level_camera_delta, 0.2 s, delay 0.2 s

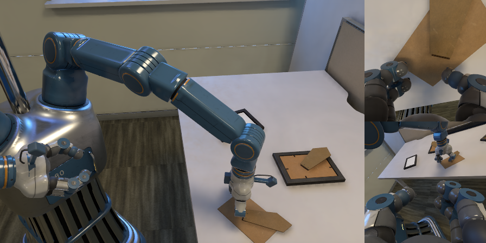R -227 443 416, 77 41 49, 33 41 -85, 32, tips 0 -28 116, 15 27 117, -15 27 117. L 156 675 505, 0 100 -1, -12 -1 -99, 47, tips 0 36 108, 15 -34 109, -15 -34 109. Camera 712, 0 61 79, 100 1 0

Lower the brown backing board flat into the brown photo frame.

R500500500500500500499t500500500i500500500m500500500 L501500499500500500498t500500500i500500500m500500500
